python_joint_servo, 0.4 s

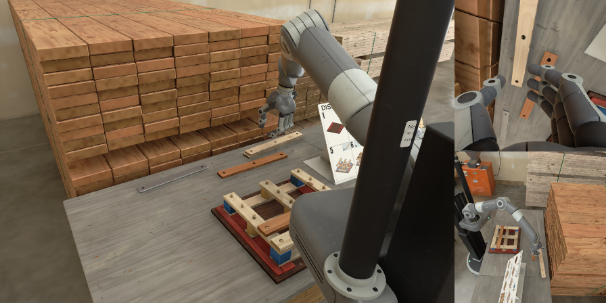R joints -12 60 -33 68 27 65 100, 791 -37 121, 16 12 -98, -83 -52 -20, 42, tips 0 -61 176, 30 4 174, 0 4 174, -30 5 174. Torso joints 855. Base. Camera -364 429 701, 85 -20 -48, -23 -97 0
arm.servo_j([-0.214, 1.047, -0.578, 1.194, 0.477, 1.130, 1.751])
arm.gripper.move(0.042)
arm.move_thumb(0.000, -0.061, 0.176)
arm.move_index(0.030, 0.004, 0.174)
arm.move_middle(0.000, 0.004, 0.174)
arm.move_ring(-0.030, 0.005, 0.174)
torso.move(0.855)
base.move(0.000, 0.000, 0.000)

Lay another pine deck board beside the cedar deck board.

arm.servo_j([-0.213, 1.168, -0.614, 1.085, 0.533, 1.098, 1.938])
arm.move_middle(0.000, 0.004, 0.173)
